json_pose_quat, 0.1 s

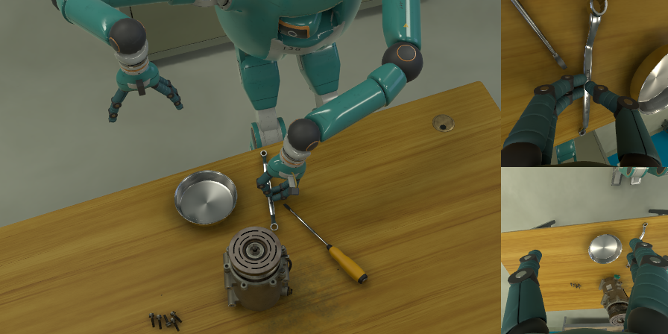R 356 -452 273, 0 0 -100, 0 100 0, 126, tips 0 -75 146, 12 74 147, -12 74 147. L 499 -206 21, -5 -30 -95, -14 -94 31, 0, tips 0 9 144, 12 -5 145, -12 -7 146. Camera 1522 -479 1729, -54 12 -83, 28 96 -4
{"right": {"position": [0.356, -0.452, 0.273], "rotation": [0.000, 0.000, 1.000, 0.000], "gripper": 0.126, "thumb": [0.000, -0.075, 0.146], "index": [0.012, 0.074, 0.147], "middle": [-0.012, 0.074, 0.147]}, "left": {"position": [0.499, -0.206, 0.021], "rotation": [0.156, 0.985, -0.076, -0.014], "gripper": 0.000, "thumb": [0.000, 0.009, 0.144], "index": [0.012, -0.005, 0.145], "middle": [-0.012, -0.007, 0.146]}}

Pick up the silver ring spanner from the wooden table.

{"right": {"position": [0.357, -0.452, 0.273]}, "left": {"position": [0.499, -0.206, 0.018], "rotation": [0.145, 0.986, -0.076, -0.013], "thumb": [0.000, 0.006, 0.143], "index": [0.012, -0.003, 0.145], "middle": [-0.012, -0.005, 0.145]}}
